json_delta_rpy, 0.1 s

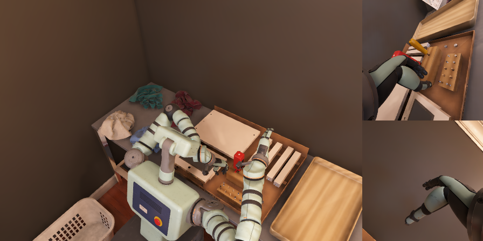R 463 -286 447, 84 14 -53, 51 12 85, 81, tips 13 -10 103, 18 89 104, 3 90 105. L 371 -112 173, 0 1 -100, -82 57 0, 18, tips 12 -24 105, 17 -54 106, 4 -54 105. Base. Camera -333 -604 1373, 50 52 -69, 65 -75 -9

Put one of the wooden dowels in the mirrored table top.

{"right": {"position": {"x": -1.2, "y": -3.7, "z": -15.1}, "rotation": {"roll": -0.8, "pitch": 5.4, "yaw": -0.6}}, "left": {"position": {"x": -5.5, "y": -11.0, "z": -7.7}}}
